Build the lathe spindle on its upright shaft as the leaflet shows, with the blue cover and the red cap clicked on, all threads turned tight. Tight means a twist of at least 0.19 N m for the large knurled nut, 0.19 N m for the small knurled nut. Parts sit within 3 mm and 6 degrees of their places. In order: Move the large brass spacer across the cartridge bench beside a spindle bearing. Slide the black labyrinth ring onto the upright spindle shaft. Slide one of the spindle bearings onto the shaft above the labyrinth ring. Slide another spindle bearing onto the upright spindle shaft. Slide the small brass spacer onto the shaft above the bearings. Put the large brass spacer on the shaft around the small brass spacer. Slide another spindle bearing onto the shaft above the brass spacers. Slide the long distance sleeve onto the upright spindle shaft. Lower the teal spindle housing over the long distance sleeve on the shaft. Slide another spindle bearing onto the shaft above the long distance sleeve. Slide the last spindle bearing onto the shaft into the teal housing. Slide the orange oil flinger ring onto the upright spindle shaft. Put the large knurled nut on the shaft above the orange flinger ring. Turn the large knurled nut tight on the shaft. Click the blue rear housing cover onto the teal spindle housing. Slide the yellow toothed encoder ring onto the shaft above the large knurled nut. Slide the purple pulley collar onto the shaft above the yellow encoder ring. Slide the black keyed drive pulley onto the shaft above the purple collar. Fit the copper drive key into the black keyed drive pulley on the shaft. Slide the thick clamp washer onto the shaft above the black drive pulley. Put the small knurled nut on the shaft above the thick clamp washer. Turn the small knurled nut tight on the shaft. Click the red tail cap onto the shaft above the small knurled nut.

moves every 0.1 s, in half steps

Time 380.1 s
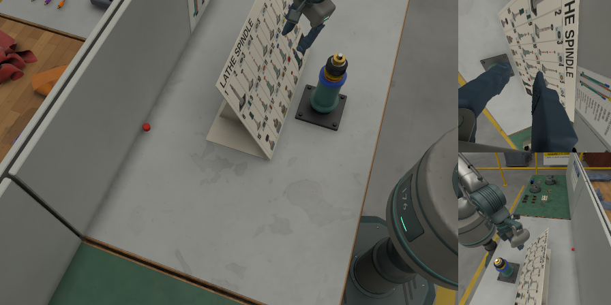C562 R535692436480597516438475574042e599571373

R414484481509446508500
R416490481510446507500
R417498481511446507500
R426508483510452508500
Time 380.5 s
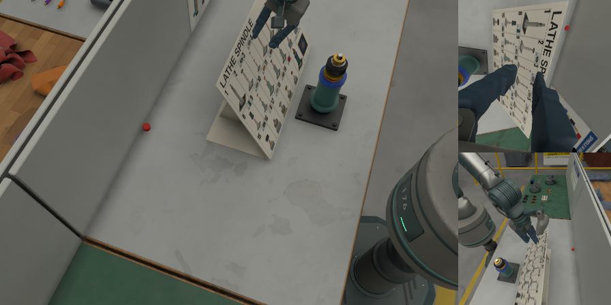C562 R514690431469594512413467537032e592575373

R441512485508462507500
R468506491506478504500
R492500494
hold
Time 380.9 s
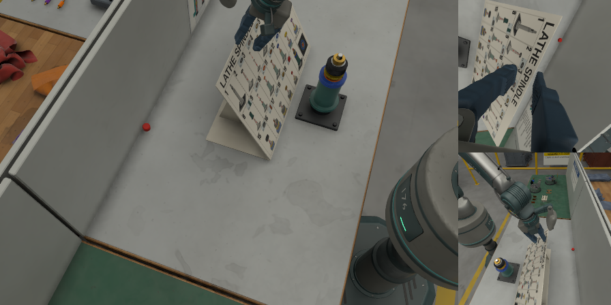C562 R505692430465593510409463518032e588578374

hold
B501500500
B509498500
B522496500
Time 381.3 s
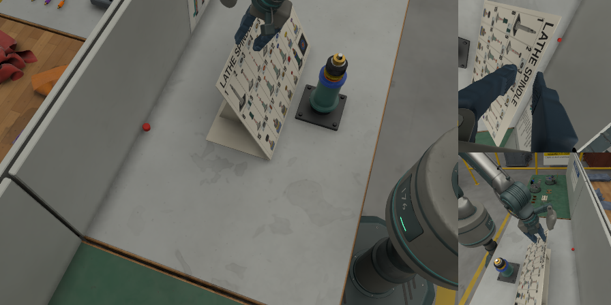C562 R504691430464593510409463519032e587578374

B536493500
B544492500
B545491500
B539492500
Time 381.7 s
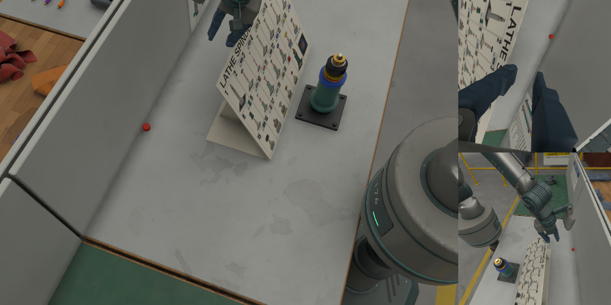C562 R488692433464593510409463519032e569578378

B527495500
B512498500
hold
hold
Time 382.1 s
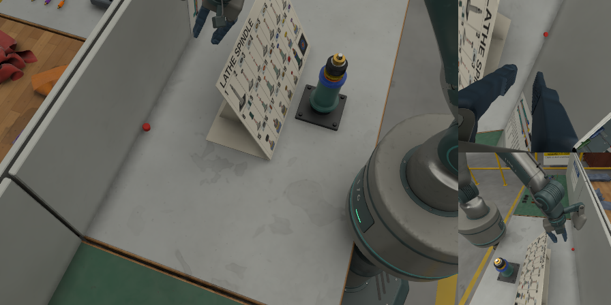C562 R480691435464593510409463519032e563577379

hold
hold
hold
hold
